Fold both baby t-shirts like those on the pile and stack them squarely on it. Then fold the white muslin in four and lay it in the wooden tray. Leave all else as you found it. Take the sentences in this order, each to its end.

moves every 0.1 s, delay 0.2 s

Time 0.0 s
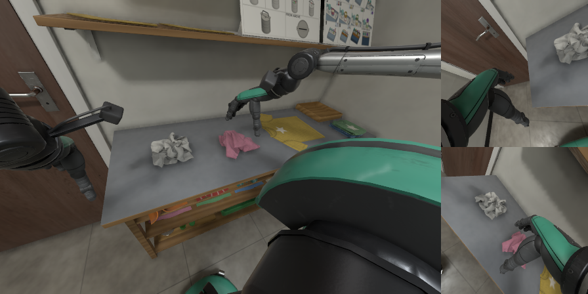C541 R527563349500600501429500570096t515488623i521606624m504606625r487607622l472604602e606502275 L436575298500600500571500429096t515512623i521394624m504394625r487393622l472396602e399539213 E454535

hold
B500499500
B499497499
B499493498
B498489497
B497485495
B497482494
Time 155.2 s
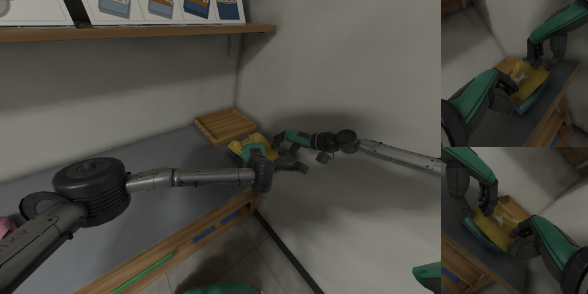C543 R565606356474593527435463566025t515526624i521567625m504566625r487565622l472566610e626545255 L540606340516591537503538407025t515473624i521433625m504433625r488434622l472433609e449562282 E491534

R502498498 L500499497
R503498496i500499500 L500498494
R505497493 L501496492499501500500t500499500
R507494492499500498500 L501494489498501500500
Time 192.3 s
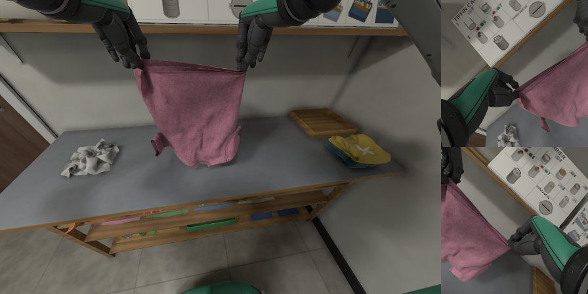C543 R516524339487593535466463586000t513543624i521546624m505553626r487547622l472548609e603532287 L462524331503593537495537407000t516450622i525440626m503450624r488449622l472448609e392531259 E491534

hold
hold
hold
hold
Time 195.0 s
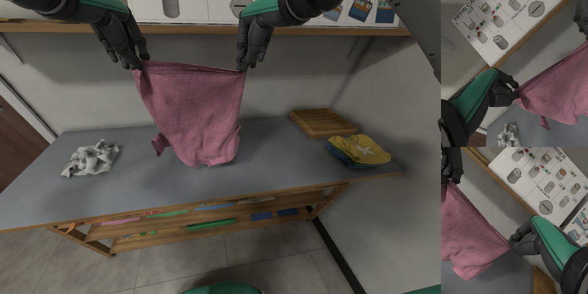C543 R516524337487594533466465587000t513543624i521546624m505553626r487547622l472548609e603531287 L462524328502594535495535407000t516450622i525440626m503450624r488449622l472448609e391530259 E491534

R500500483495500498500e498492500 L500500482494500501500
R500500481494500498500 L500499481493500501500
R501500480493500497500 L501500481493500501500
R501501481493500497500 L502501481493500500500
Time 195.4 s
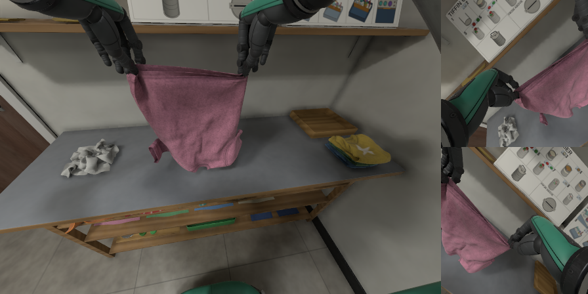C543 R516524330489596525465472590000t513543624i521546624m505553626r487547622l472548609e603529287 L462524321501596527495527404000t516450622i525440626m503450624r488449622l472448609e391529258 E491534

R501501481493500497500 L502501481492500500500
R502501481493500497500 L502501480492500501500e501491499
R503501480492500497500 L503501479491500501500e501488498
R504504477491500496500 L504504478490500500500e499487495
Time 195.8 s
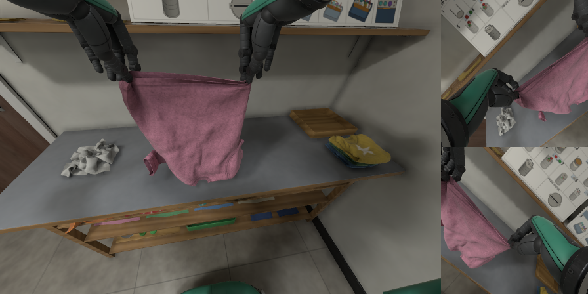C543 R517525321494599515464483592000t513543624i521546624m505553626r487547622l472548609e601527288 L463525312500599517495517402000t516449622i525440626m503450624r488449622l472448609e392526258 E491534

R504507476490500496500e501490497 L505506476490500500500e497486492
R504510475490500496500e505486493 L504510475489500500500e496485489
R504512475490500496500e506486492 L504512475489500500500e497486489
R504514478490500496500e504492494 L504513478489500501500e499492495
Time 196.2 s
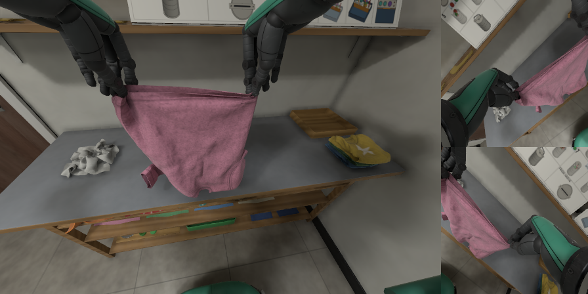C543 R519528310499600501464498593000t513543624i522547624m505553626r487547622l472548609e602523287 L464528302500600502495502400000t516449622i525440626m503450624r488449622l472448609e390521255 E491534

R503515483490500496500e501498498 L503515483490500501500e500498499
R502517490492500497500 L502517490491500500500e500505502
R501518495493500497500 L501518495493500500500e498507501
R500521497494500497500 L501521497494500500500
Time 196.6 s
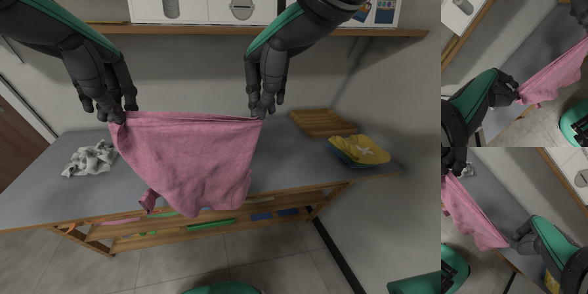C543 R520534302504599488464513593000t513544624i522547624m505553626r487547622l472548609e603522285 L465535294499599487495487401000t516449622i525440626m503450624r488449622l472448609e390520254 E491534

R500523498495500498500 L501523498495500500500
R500526498496501499500 L500527499495500500500
R500528499496501499500 L500528499495500500500
R500529499496500498500 L500529499496499500500
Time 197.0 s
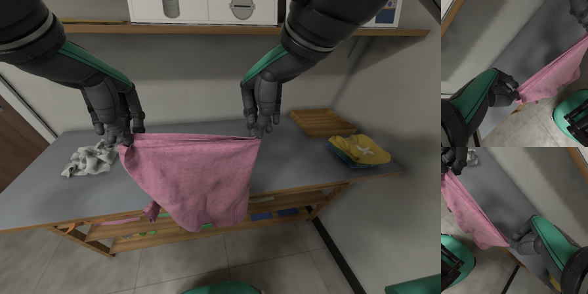C543 R520545301507598480465521591000t513544624i522547625m505553626r487547622l472548609e604526286 L466545292499598479495479402000t516449622i525440626m503450624r488449622l472448609e389524254 E491534

R500530499496500498500 L500530499497499501500
R500529499497501499500 L500529500497499501500
R500528500 L500528500
R501527500499501500500 L500527500499500500500
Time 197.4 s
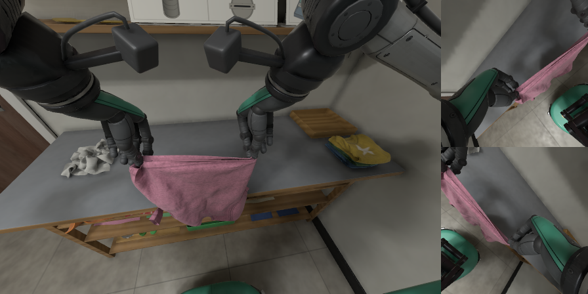C543 R520558301509596474467527590000t513544624i522547625m505553626r487547622l472548609e605531286 L466558292498596473497473404000t516449622i525440626m503450624r488449622l472448609e388529254 E491534

R500526500 L500527500499500500500
R500526500e504507497 L499527501499499500500e497508495
R500527501 L499527501
R500526502499501500500 L500526502500499500500
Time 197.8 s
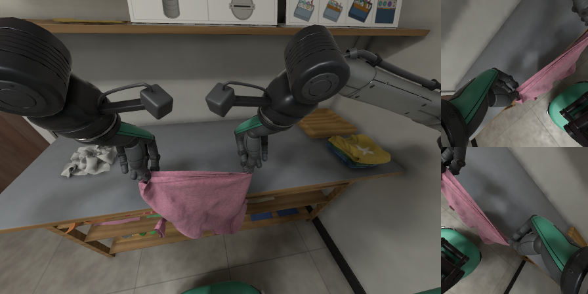C543 R520569301509596473468528590000t513544624i522547625m505553626r487547622l472548609e607536284 L466570292499596471497471404000t516449622i525440626m503450624r488449622l472448609e387534252 E491534

R500526502 L500526502
R500524503 L499525503
R499522503 L499523503
R499520504 L499520503
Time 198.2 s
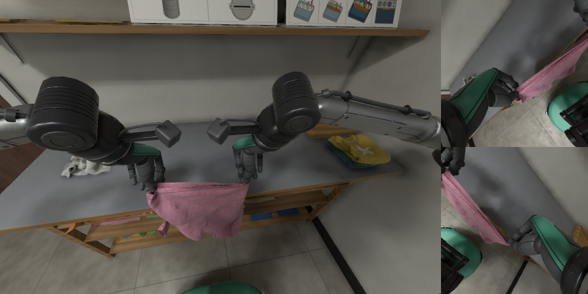C543 R520581302509596472468529590000t513544624i522547625m505554626r487547622l472548609e608540283 L466581293499596471498471404000t516449622i525440626m503450624r488449622l472448609e386538252 E491534

R499518504 L499517504500499500500
R499516507501500500500t507534481 L498515508501499500500
R499514510503500501500 L498514511503500500500
R498513514505500502500 L497513514505500500500
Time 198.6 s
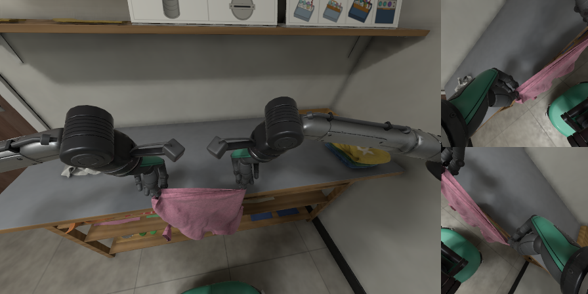C543 R520589304509596473468529590000t512544624i522547624m505554626r487547622l472548609e608544283 L465589296499596471499471404000t516449622i525440626m503450624r488449622l472448609e386542251 E491534

R497511518506500502500 L497512517506500500500
R497511520507500502500 L497511519507500500500
R497510521507500503500 L496511521508500500500
R497509522507501503500 L495509522507500500500
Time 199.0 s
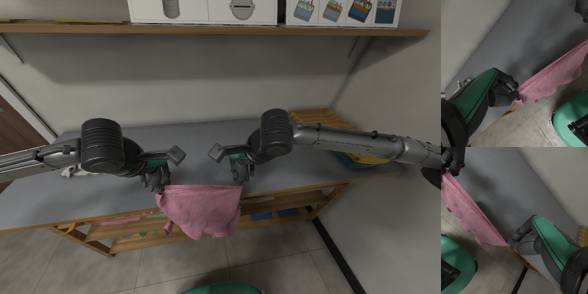C543 R519595312507598481468521592000t512544624i522546624m505554626r487547622l472548609e608547283 L464595303499598479498479402000t516449622i525440626m503450624r488449622l472448609e386545251 E491534

R497508521506501502500 L496508522507500500500
R497506521505500502500 L496507521506500500500
R497506520504500501500 L496506519504500500500
R497505519504500501500 L496505519504500500500
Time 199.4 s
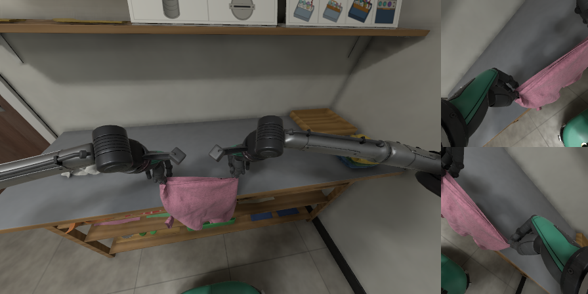C543 R517598322503599489468511594000t512544624i522546624m505554626r487547622l472548609e607549283 L463598313499599489498489401000t516449622i525440626m503450624r488449622l472448609e387547252 E491534

R497505520504500501500 L497505519504500500500
R497504520503500501500 L497504520503500500500
R497504520503500501500 L496504520503500500500
R496504520503500502500 L496504520503500500500
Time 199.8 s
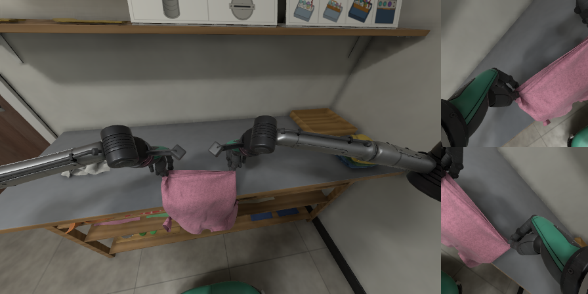C543 R516601330502600494467507594000t512544624i522546624m505554626r487547622l472548609e605550285 L461601322499600493498493400000t516449622i525440626m503450624r488449622l472448609e388548253 E491534

R497504520503500501500 L496504520503500500500
R497503520502500501500 L496503520503500500500
R496503520502500501500e493499506 L496502520e504499507
R496502520502500501500 L497502521502500500500e505498508
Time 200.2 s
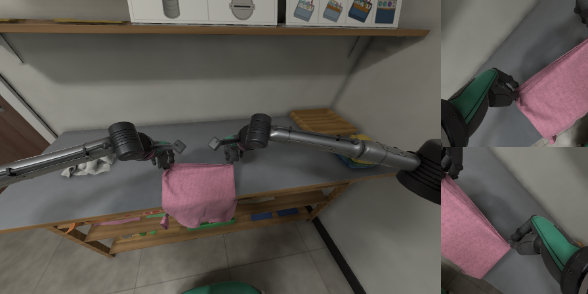C543 R514602339501600497467503594000t512544624i522546624m505554626r487547622l472548609e602552287 L460603331499600497498497400000t516449622i525440626m503450624r488449622l472448609e390550256 E491534

R497501520 L497501521
R498501518502500500500 L497501518502499500500
R498500515 L497501514
R498500511 L498500510
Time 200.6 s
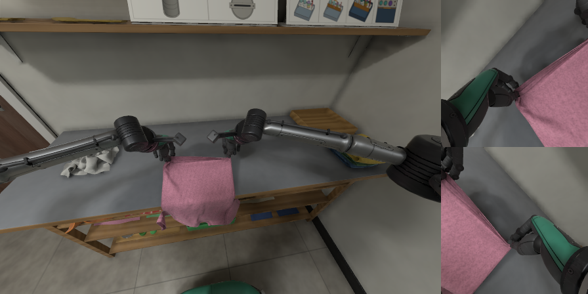C543 R513603348500600499467501594000t512544624i522546624m505554626r487547622l472548609e599551289 L458603339499600499498499400000t516449622i525440626m503450624r488449622l472448609e392549259 E491534

R499499508 L499499508
R499499504
hold
R500500500 L499500500
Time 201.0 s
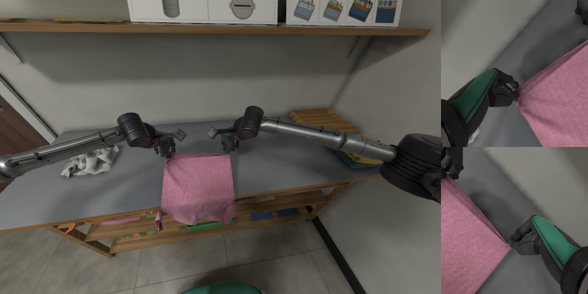C543 R512603351500600500467500594000t512544624i522546624m505554626r487547622l472548609e597552290 L458603343499600500499500400000t516449622i525440626m503450624r488449622l472448609e394550260 E491534

hold
hold
hold
hold
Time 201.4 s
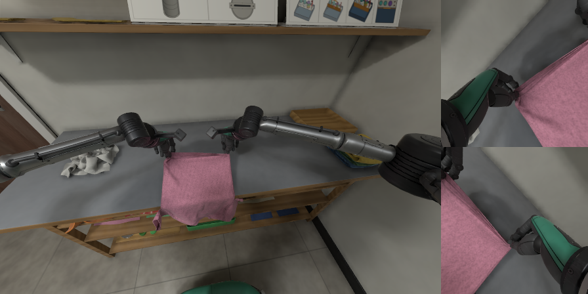C543 R512603352500600500467500594000t512544624i522546624m505554626r487547622l472548609e597552290 L458603343499600500499500400000t516449622i525440626m503450624r488449622l472448609e394550260 E491534

hold
hold
hold
hold
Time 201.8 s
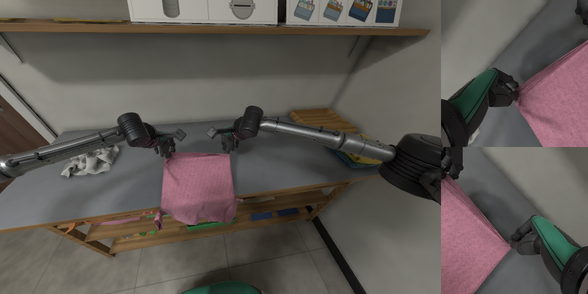C543 R512603352500600500467500594000t512544624i522546624m505554626r487547622l472548609e597552290 L458603343499600500499500400000t516449622i525440626m503450624r488449622l472448609e394550260 E491534

hold
hold
hold
hold
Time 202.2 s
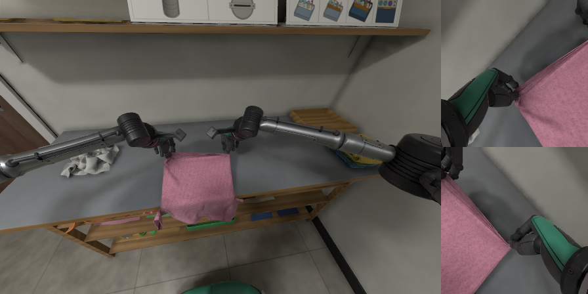C543 R512603352500600500467500594000t512544624i522546624m505554626r487547622l472548609e597552290 L458603343499600500499500400000t516449622i525440626m503450624r488449622l472448609e394550260 E491534

hold
hold
hold
hold
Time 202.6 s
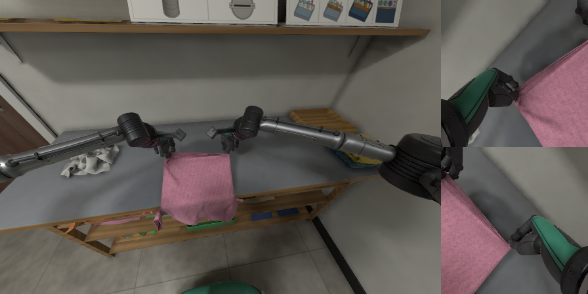C543 R512603352500600500467500594000t512544624i522546624m505554626r487547622l472548609e597552290 L458603343499600500499500400000t516449622i525440626m503450624r488449622l472448609e394550260 E491534

hold
hold
B505500500
B513500500
B521500500
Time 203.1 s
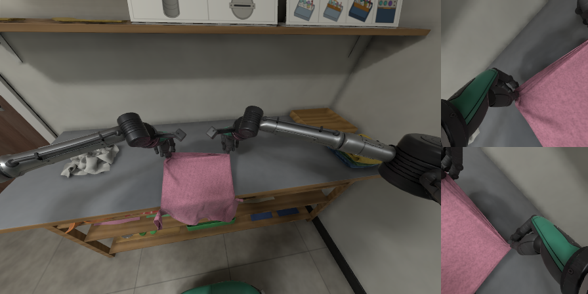C543 R512603352500600500467500594000t512544624i522546624m505554626r487547622l472548609e597552291 L458603343499600500499500400000t516449622i525440626m503450624r488449622l472448609e394550261 E491534

R500502504 B527500500
B532500500
B533500500
B531500501
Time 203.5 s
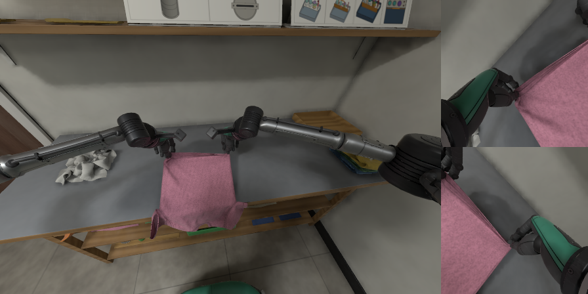C543 R512603352500600500467500594000t512544624i522546624m505554626r487547622l472548609e597552290 L458603343499600500499500400000t516449622i525440626m503450624r488449622l472448609e394550260 E491534

B526500501
B520500500
B513500500
hold
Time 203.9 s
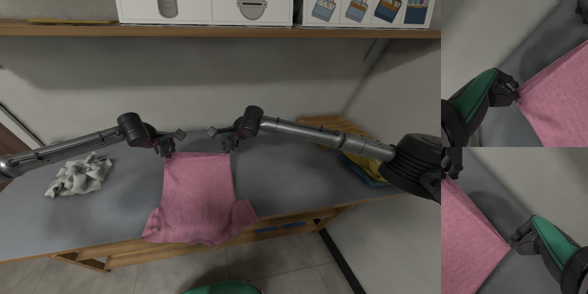C543 R512603351500600500467500594000t512544624i522546624m505554626r487547622l472548609e597552289 L458604343499600500499500400000t516449622i525440626m503450624r488449622l472448609e394550259 E491534

hold
hold
hold
hold
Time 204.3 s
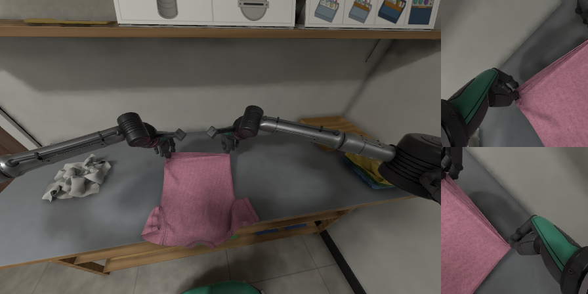C543 R512603352500600500467500594000t512544624i522546624m505554626r487547622l472548609e597552291 L458603343499600500499500400000t516449622i525440626m503450624r488449622l472448609e394550261 E491534

hold
hold
hold
hold
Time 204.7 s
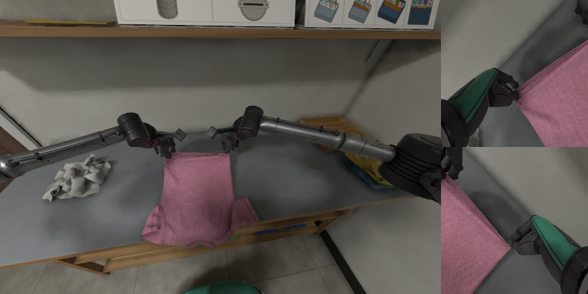C543 R512603352500600500467500594000t512544624i522546624m505554626r487547622l472548609e597552290 L458604343499600500499500400000t516449622i525440626m503450624r488449622l472448609e394550260 E491534

hold
R499501503 L500501503
R499502506 L499502505
R499503510 L498503508
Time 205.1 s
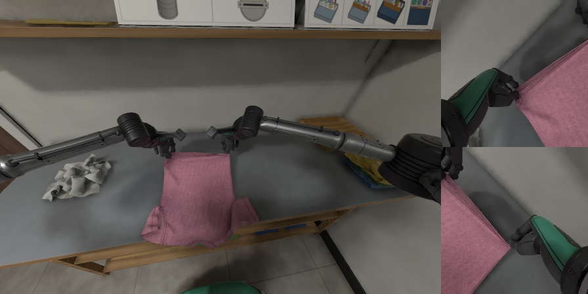C543 R512603352500600500467500594000t512544624i522546624m505554626r487547622l472548609e597552290 L458604343499600500499500400000t516449622i525440626m503450624r488449622l472448609e394550261 E491534

R498505513 L498504511499500500500
R497507516499500500500 L498506514
R497508518 L498508516499500499500
R497507519499500500500 L497508516499500499500
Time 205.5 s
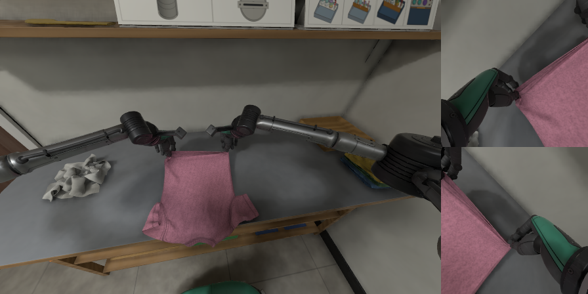C543 R511606357500600499467501594000t512544624i522546624m505554626r487547622l472548609e593553292 L457606348499600499499499400000t516449622i525440626m503450624r488449622l472448609e396551263 E491534

R497508519499500499500 L497507516499500500500
R497508518 L498507516499500500500
R497508517499500500500 L497508515499500500500
R497508517499500500500 L497508515499500500500
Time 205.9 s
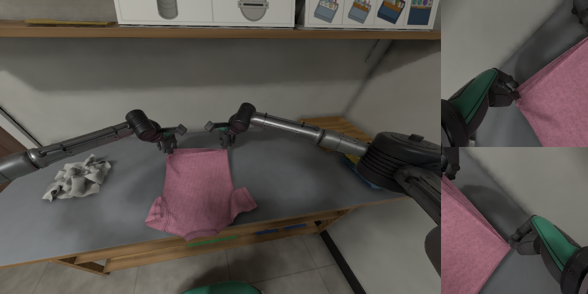C543 R510609366501600497467503594000t512544624i522546624m505554626r487547622l472548609e587554295 L456609355500600497499497400000t516449622i525440626m503450624r488449622l472448609e400552266 E491534

R497508516499500499500 L498508515498500500500
R497508516499500499500 L497509514498500500500
R498508515498500499500 L497509513498500500500
R498508513 L498507511
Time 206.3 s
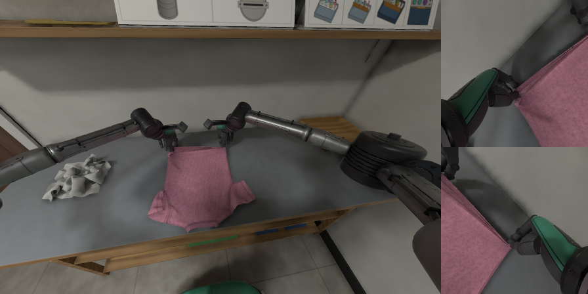C543 R509613373502600494467506594000t512544624i522546624m505554626r487547622l472548609e581556297 L455613361500600494499494400000t516449622i525440626m503450624r488449622l472448609e405554270 E491534

R498506510499500500500e488498504 L499505509499500500500
R499504507 L499504507
R499502505500500500500 L499503505499500500500
R500501503
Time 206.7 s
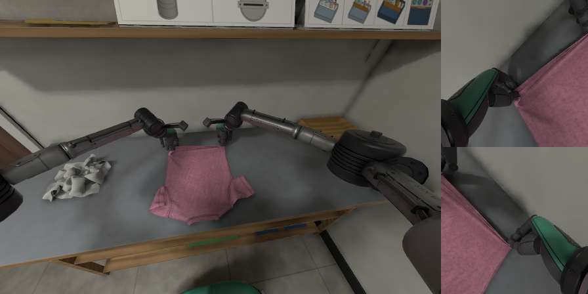C543 R508616377502600492467508594000t512544624i522546624m505554626r487547622l472548609e575556299 L454616366500600492498492400000t516449622i525440626m503450624r488449622l472448609e409555273 E491534

hold
R500499500
hold
hold
hold
